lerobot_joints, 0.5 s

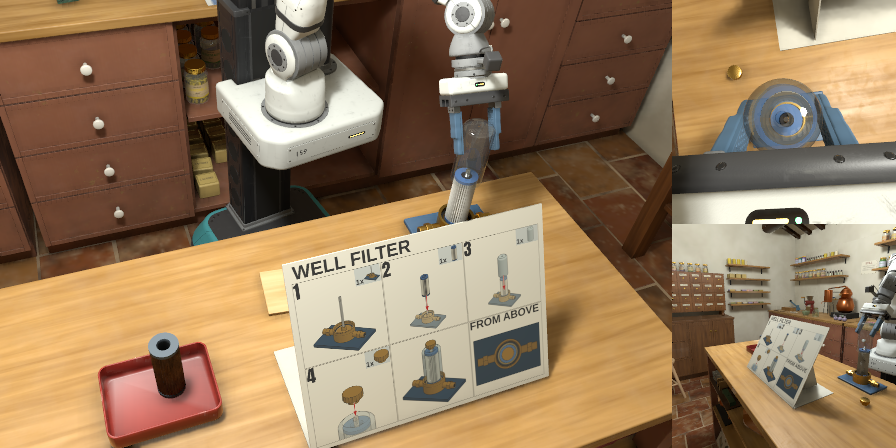R joints -14 6 110 -26 37 -135, 597 69 229, 53 -14 -84, -25 -97 1, 58. Torso joints 383. Camera 1261 -674 956, -59 40 -70, 51 86 6
{"j1.pos": -13.5, "j2.pos": 6.5, "j3.pos": 109.8, "j4.pos": -25.8, "j5.pos": 36.8, "j6.pos": -135.0, "grip.pos": 53, "t1.pos": 383.1}

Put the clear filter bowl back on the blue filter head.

{"j1.pos": -13.3, "j2.pos": 12.3, "j3.pos": 117.2, "j4.pos": -35.7, "j5.pos": 25.1, "j6.pos": -123.5, "grip.pos": 44, "t1.pos": 383.2}
